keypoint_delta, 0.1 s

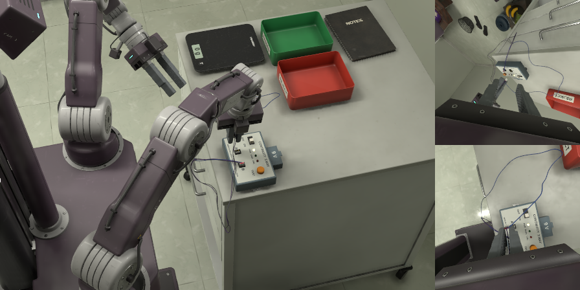R 35 1332 1025, -7 98 17, 97 3 23, 10. L -118 1274 1148, 63 53 -56, 49 29 82, 40. Camera 2083, 0 80 60, 100 1 0

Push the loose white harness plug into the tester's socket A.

R517522487493495514475496511 L500500500
